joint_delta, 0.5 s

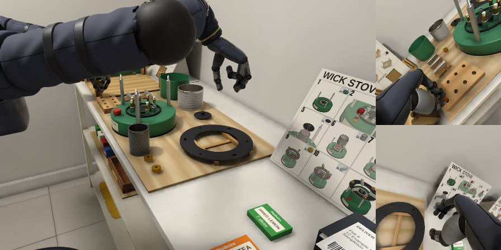R joints 109 43 -100 97 67 -87 84, 610 -240 226, -1 0 -100, 86 -51 -1, 29, tips 15 24 125, 24 69 125, 6 69 126, -10 40 66, -21 39 60. L joints 90 93 -104 127 66 -44 25, 428 356 71, 0 0 -100, -96 29 0, 0, tips 14 -37 125, 24 -51 126, 7 -54 125, -9 -40 61, -21 -40 54. Torso joints 634. Base. Camera 103 -832 479, 49 76 -43, 85 -53 2

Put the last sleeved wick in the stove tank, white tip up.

R501501498502500501501499t500500500i500500500m500499500r500500500l500500500 L597330500482512410619499t502491497i499500499m500503499r500501500l500500500 T501 B500500500
